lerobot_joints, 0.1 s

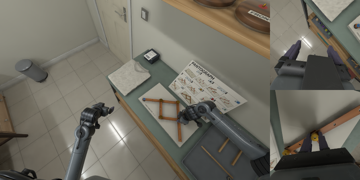R joints 48 48 -76 89 -70 -26 49, 429 -290 53, 0 0 -100, -96 28 0, 26. L joints -27 -1 4 132 -5 -78 2, 369 261 157, 47 2 -88, 1 -100 -2, 94. Torso joints 568. Base. Camera 220 14 860, 42 10 -90, 23 -97 0
{"right_j1.pos": 48.2, "right_j2.pos": 47.9, "right_j3.pos": -75.6, "right_j4.pos": 89.1, "right_j5.pos": -70.2, "right_j6.pos": -26.2, "right_j7.pos": 49.4, "right_grip.pos": 27, "left_j1.pos": -26.8, "left_j2.pos": -1.3, "left_j3.pos": 3.7, "left_j4.pos": 132.4, "left_j5.pos": -5.4, "left_j6.pos": -77.5, "left_j7.pos": 2.0, "left_grip.pos": 100, "t1.pos": 568.4, "forward.pos": 0.0, "left.pos": 0.0, "turn_left.pos": 0.0}

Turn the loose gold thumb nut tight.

{"right_j1.pos": 45.2, "right_j2.pos": 47.6, "right_j3.pos": -71.1, "right_j4.pos": 88.9, "right_j5.pos": -71.9, "right_j6.pos": -28.1, "right_j7.pos": 73.5, "right_grip.pos": 0, "left_j1.pos": -26.8, "left_j2.pos": -1.3, "left_j3.pos": 3.7, "left_j4.pos": 132.4, "left_j5.pos": -5.4, "left_j6.pos": -77.5, "left_j7.pos": 2.0, "left_grip.pos": 100, "t1.pos": 568.5, "forward.pos": -0.1, "left.pos": -0.1, "turn_left.pos": 0.0}
